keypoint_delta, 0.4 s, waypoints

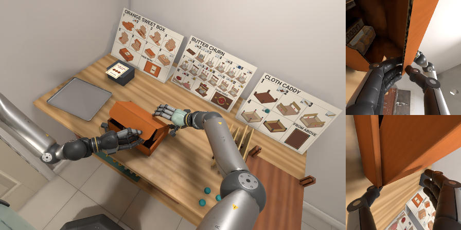R 94 726 515, -63 66 41, -64 -74 21, 91, tips 0 -55 145, 23 54 147, 0 54 147, -23 54 147. L -17 677 387, 92 4 39, 3 -100 4, 2, tips 0 12 145, 23 -5 145, 0 -7 147, -23 -10 147. Base. Camera 828, 15 79 59, 98 -19 0

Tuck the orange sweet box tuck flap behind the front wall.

R497502498503498504502509495t500501500i500500500m500500500r500500500 L508489512500541498491560482t500502499i500494501m500493499r500497499 B500500500
